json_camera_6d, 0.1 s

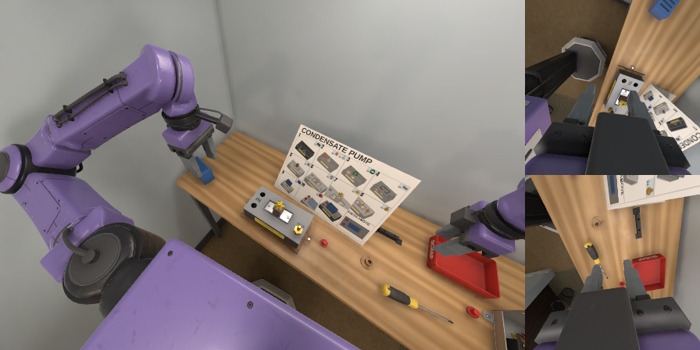R 445 164 428, 0 59 80, 60 -65 48, 38. L -152 -31 452, 3 62 78, 42 -72 55, 56. Base. Camera 691, 0 -60 -80
{"right": {"position": [0.445, 0.164, 0.428], "rotation": [-0.802, -0.479, 0.356, 0.597, -0.646, 0.476], "gripper": 0.038}, "left": {"position": [-0.152, -0.031, 0.452], "rotation": [-0.907, -0.310, 0.285, 0.420, -0.718, 0.554], "gripper": 0.056}, "base": [0.000, 0.000, 0.000]}

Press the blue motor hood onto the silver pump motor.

{"right": {"position": [0.445, 0.164, 0.428], "rotation": [-0.802, -0.479, 0.356, 0.597, -0.645, 0.476], "gripper": 0.038}, "left": {"position": [-0.146, -0.029, 0.459], "rotation": [-0.973, -0.141, 0.181, 0.225, -0.738, 0.637], "gripper": 0.056}, "base": [0.000, 0.000, 0.000]}
